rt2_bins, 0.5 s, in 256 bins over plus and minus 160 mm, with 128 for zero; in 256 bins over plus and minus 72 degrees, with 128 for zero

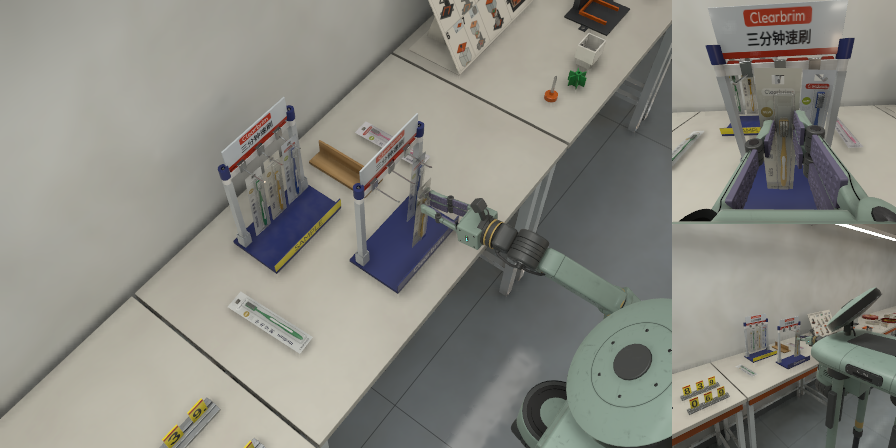R 699 -266 224, 99 1 -17, 0 -100 -5, 24. Base. Camera 179 574 1611, 40 -40 -83, -77 -64 -6

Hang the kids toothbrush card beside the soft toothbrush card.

0 131 127 128 128 127 128 212 128 128 128
